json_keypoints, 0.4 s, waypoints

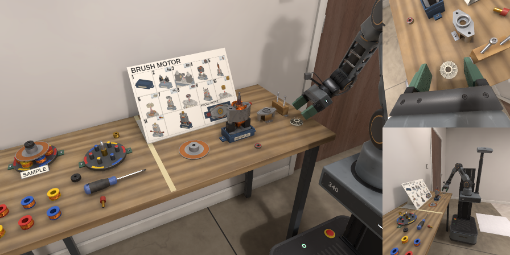R 36 -372 60, 76 -20 -62, -27 -96 -2, 70. Base. Camera 777 345 634, -29 -78 -56, -92 39 -6
{"arm": {"points": [-54.9, -348.9, 134.6, 47.8, -329.1, 60.7, 23.9, -415.9, 59.0]}, "base": [0.0, 0.0, 0.000]}

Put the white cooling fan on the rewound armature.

{"arm": {"points": [-41.1, -351.9, 102.5, 61.3, -332.5, 27.9, 37.3, -419.3, 26.8]}}
